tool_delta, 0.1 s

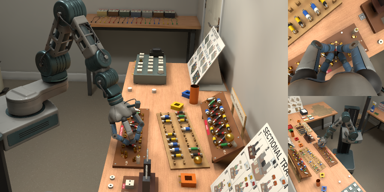R -38 738 1126, 38 89 -24, -91 32 -26, 21, tips 0 -18 154, 16 0 153, 0 22 156, -23 0 157. Base. Camera 794, 1 44 90, 100 -1 0

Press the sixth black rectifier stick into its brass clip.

R501500500500500500508t500494503i508500504m500503502r498500501 B500500500
